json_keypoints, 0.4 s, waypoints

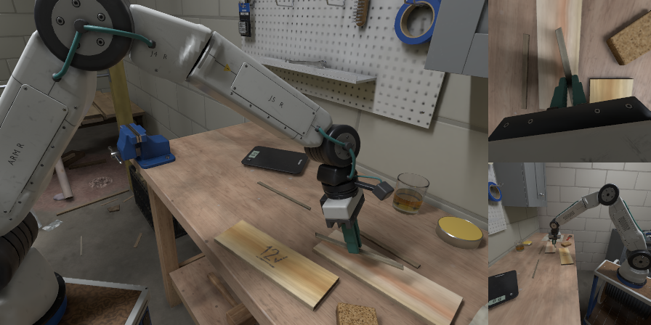R 402 -697 71, -15 -31 -94, -91 42 0, 11. Camera -109 -530 509, 89 11 -45, 12 -99 0
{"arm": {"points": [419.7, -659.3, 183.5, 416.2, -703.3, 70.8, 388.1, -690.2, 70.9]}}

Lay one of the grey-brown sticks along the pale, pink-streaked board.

{"arm": {"points": [402.7, -711.3, 151.8, 383.5, -749.8, 39.4, 368.2, -737.0, 39.4]}}
